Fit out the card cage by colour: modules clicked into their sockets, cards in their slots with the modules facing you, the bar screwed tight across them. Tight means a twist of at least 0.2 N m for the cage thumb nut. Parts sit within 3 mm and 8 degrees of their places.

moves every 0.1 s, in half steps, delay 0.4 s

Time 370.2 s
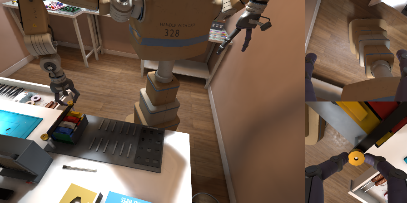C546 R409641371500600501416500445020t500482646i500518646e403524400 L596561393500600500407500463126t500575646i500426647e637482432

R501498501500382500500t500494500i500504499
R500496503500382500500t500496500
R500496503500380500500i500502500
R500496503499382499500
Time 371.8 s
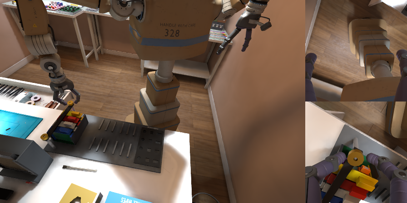C546 R409641371500600500590500543033t500475646i500524647e404521395 L596561394500600500407500463126t500575646i500426647e636482432

R500496503499384499500
R500498503499382499500e501500496
R501498501497382500500
R501496501499382501500
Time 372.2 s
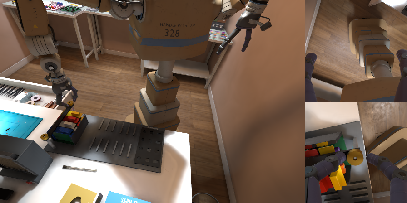C546 R409641371500600501529499596033t500475646i500524647e405520393 L596561394500600500407500463126t500575646i500426647e636482432

R500496503500380500500
R500496503500384500500
R500498503500382500500
R501496504500382500500
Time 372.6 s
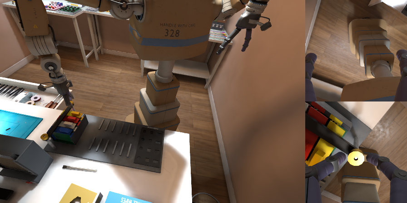C546 R409641371500600500457500590033t500475646i500524647e406519392 L596561394500600500407500463126t500575646i500426647e636482432

R503496503499388499500
R503496503499430499500
R501498501500470500500
hold
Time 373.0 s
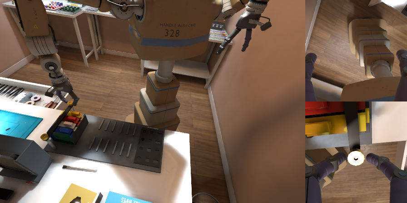C546 R409641371500600501401500517033t500475646i500524647e407518390 L596561394500600500407500463126t500575646i500426647e636482432

hold
R500496503500504500500t500504500i500495500
R500496503500510500500
R500496503499522501500t500504500i500495500
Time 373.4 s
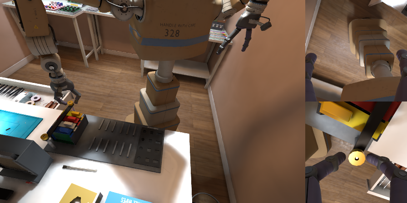C546 R409641371500600501403500475033t500475646i500524647e408517388 L596561394500600500407500463126t500575646i500426647e636482432

R503498503499538501500t500504500i500495500
R503498503500572500500t500504500i500495500e493506513
R503498503500604500500t500504501i500499500
R500496503500620500500t500503499i500493497
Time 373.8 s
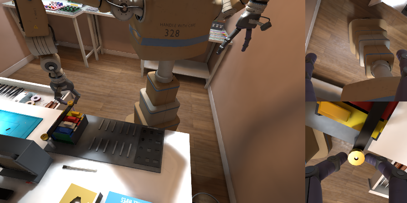C546 R409641371500600501402500478027t500478646i500521647e408517388 L596561394500600500407500463126t500575646i500426647e636482432

R500496503500624500500t500508496i500484493
R500498503500624500500t500514493i500475489
R501496501500624503500t500516493
R500496503500624503500i500477490
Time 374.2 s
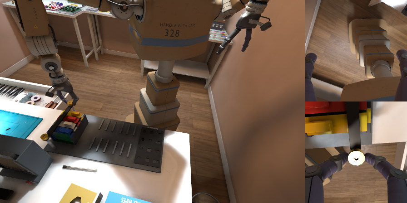C546 R409641371500600500407500536022t500481647i500520647e407518390 L596561394500600500407500463126t500575646i500426647e636482432

R500496503500624500500
R500496503500624500500
R500496503501624501500
R500496503501624501500
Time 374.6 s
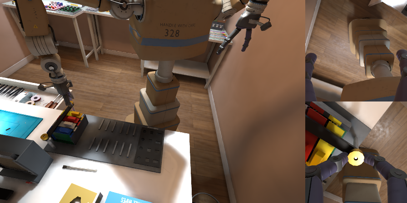C546 R409641371500600501469499595020t500481645i500517646e406519392 L596561394500600500407500463126t500575646i500426647e636482432

R499496504500626500500e493510515
R499496504500626500500
R499496504501624501500
R499494504501622501500
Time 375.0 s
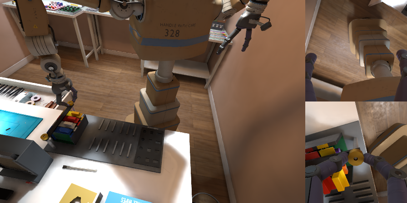C546 R409641370500600501544499590019t500481645i500517646e405520393 L596561394500600500407500463126t500575646i500426647e636482432

R500494506501626501500
R500496506500626500500
R500496506500624500500
R500494506501624501500
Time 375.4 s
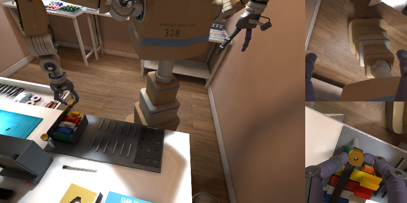C546 R409641370500600501598499522019t500481645i500517646e404521396 L596561394500600500407500463126t500575646i500426647e637482432

R501494504501626501500
R501496504500626500500
R501496504500626500500
R501494504500624500500e496510513
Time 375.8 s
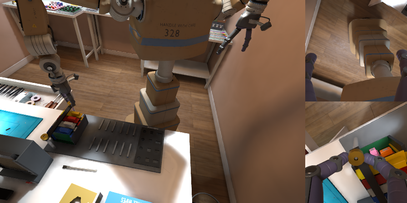C546 R408641370501600500571500430019t500482645i500518646e404522397 L596561394500600500407500463126t500575646i500426647e637482432

R501494504501626501500
R501494504500622500500
R501496504500614500500
R501494501500576500500
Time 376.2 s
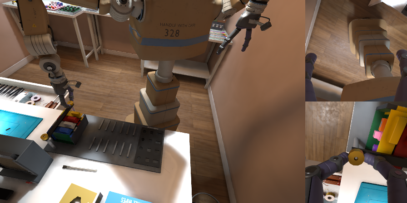C546 R408641370500600500489500401020t500482645i500518646e403523398 L596561394500600500407500463126t500575646i500426647e637482432

R501494501500532500500
hold
hold
hold
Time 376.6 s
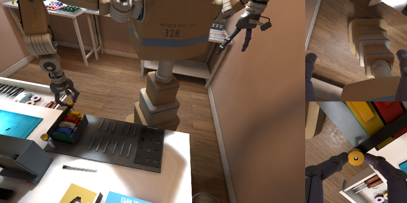C546 R408641371500600500420500440020t500482645i500518646e403524401 L596561394500600500407500463126t500575646i500426647e637482432

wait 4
R501492501500496500500t500508497i500488496
R501492501500484500500t500501500i500499500
R503494503500448500500t500498500i500502500
R503494503500410500500t500496500i500504500
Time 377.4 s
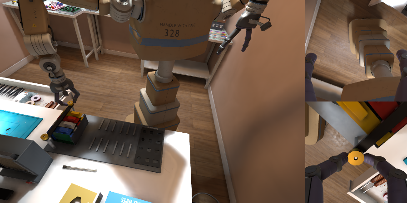C546 R408641371500600500417500445020t500481645i500518646e402524401 L596561394500600500407500463126t500575646i500426647e637482432

R500496503500388500500t500496499i500504499
R500498503500384500500t500498500
R500498503499382499500t500499500i500503500
R503496503499384499500e501498496
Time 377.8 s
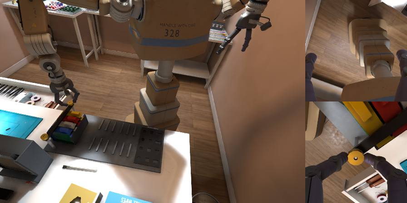C546 R409641370500600500427501431023t500480646i500519647e403524400 L596561394500600500407500463126t500575646i500426647e637482432

R501496501500384500500t500499500
R500496503500382500500
R500496503500384500500
R500496503500390500500
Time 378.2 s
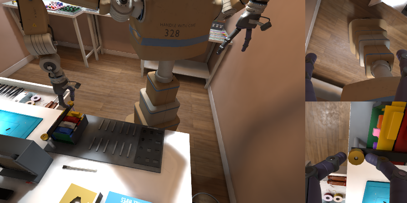C546 R408641370500600501490501401030t500476646i500523646e403523398 L596561394500600500407500463126t500575646i500426647e636482432

R503498503500428500500
R501498501
R500496503500494500500
hold
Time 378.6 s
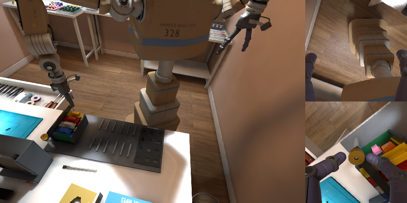C546 R408640370500600501574500432032t500476646i500524647e404522397 L596561394500600500407500463126t500575646i500426647e636482432

hold
hold
hold
R503498503
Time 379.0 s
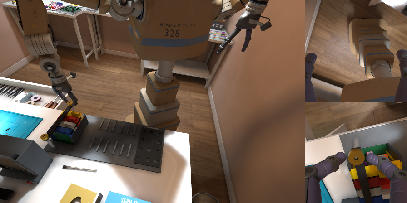C546 R408641370500600501591500459032t500475646i500524647e404521396 L596561394500600500407500463126t500575646i500426647e636482432

R501500504
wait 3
R501496501500504500500t500504500i500495500
R501496501500510500500
R501498501499522501500t500504500i500495500
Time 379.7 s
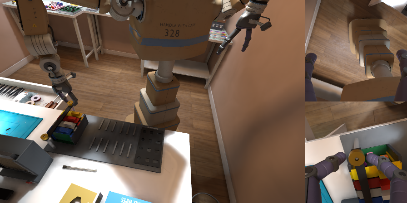C546 R408641371500600501591500460032t500475646i500524647e404521396 L596561394500600500407500463126t500575646i500426647e636482432

R500498503499536501500t500504500i500498500
R500496503500562500500t500504501i500501500
R501496501500586500500t500504501e496508510
R503498500499596501500t500502499i500493498
R504498501499594501500t500508496i500484495
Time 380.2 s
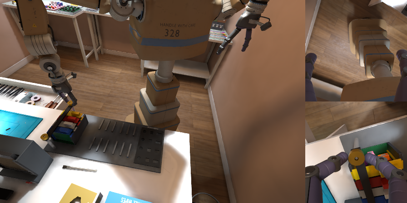C546 R408641371500600501588501452025t500479646i500521647e404522396 L596561394500600500407500463126t500575646i500426647e636482432

R504496501500560500500t500514493i500476490
R504496501500524500500t500517493i500477490
Rt500514494i500480492
R503496503t500513495i500483494
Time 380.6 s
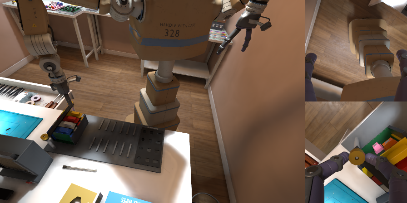C546 R408641370500600501551501414024t500481647i500521647e403523398 L596561394500600500407500463126t500575646i500426647e636482432

R503496503500502500500t500516493i500478491
R503496503500514500500t500519491i500474488
R503496503500532500500i500473488
R501496501500548500500t500519492
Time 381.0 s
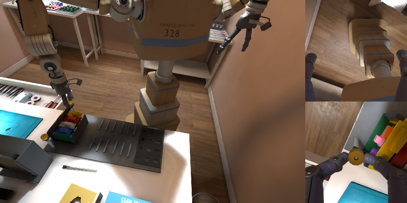C546 R408641370499600501525501403020t500482646i500518646e403523398 L596561394500600500407500463126t500575646i500426647e637482432

R501496501500556500500
R501496501500540500500
hold
R500496503500504500500
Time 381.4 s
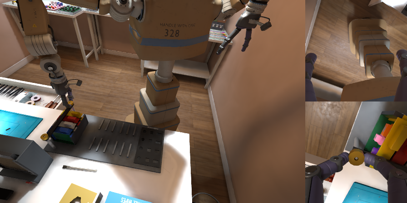C546 R409641371500600501515501401019t500482645i500518646e403523398 L596561394500600500407500463126t500575646i500426647e637482432

hold
R500496503499504501500
R500496503499518501500
R501496501500534500500
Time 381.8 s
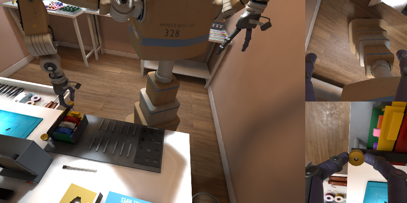C546 R409641370500600501489501401019t500482645i500518646e403523399 L596561394500600500407500463126t500575646i500426647e636482432

R501496501500552500500
R501496501500558500500
R500496503500542500500
hold
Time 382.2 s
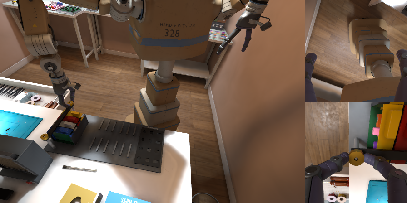C546 R409641371500600501481501402019t500482645i500518646e403523399 L596561394500600500407500463126t500575646i500426647e636482432

hold
hold
R500496503499518501500
R501496501499536501500
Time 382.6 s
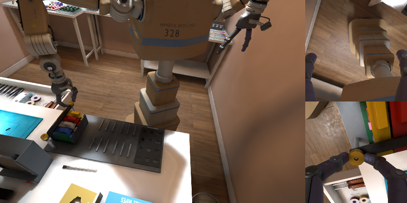C546 R409641370500600501453501412020t500482646i500518646e403524399 L596561394500600500407500463126t500575646i500426647e636482432

R501496501500552500500
R506496497500558500500
R507496496500542500500
hold
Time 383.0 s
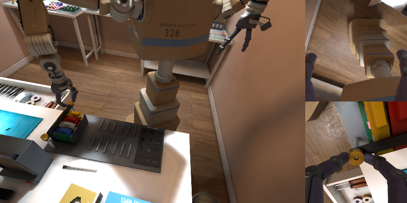C546 R409641371500600501449501414021t500482646i500519646e403524399 L596561394500600500407500463126t500575646i500426647e636482432

hold
hold
Rt500514494i500479491
Rt500505499i500493498
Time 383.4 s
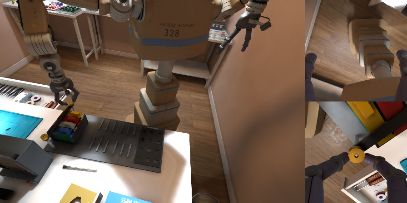C546 R408641371499600502423501437019t500482646i500517646e403524400 L596561394500600500407500463126t500575646i500426647e636482432

R507494496t500499500i500501500
Rt500497500i500503500
R504494499t500496500i500505500
R501490501t500485500i500515500
R501472501t500487500i500513500e498492516
R504454496t500491500i500509500
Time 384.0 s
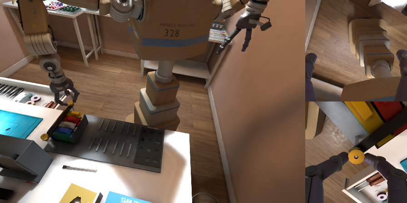C546 R408641371499600502422501437023t500480646i500519647e403524400 L596561393500600500407500463126t500575646i500426647e636482432

R516436476t500498500
R526426458
R533422445499500499500
R533424442
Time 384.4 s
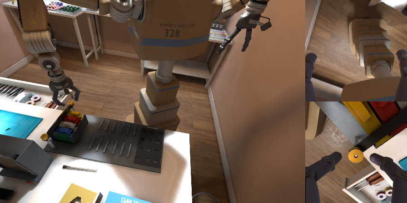C546 R409637370500600501422501437048t500467646i500532647e403523401 L596561393500600500407500463126t500575646i500426647e636482432

R529436449499500501500
R522456465
R514476483
R506488497
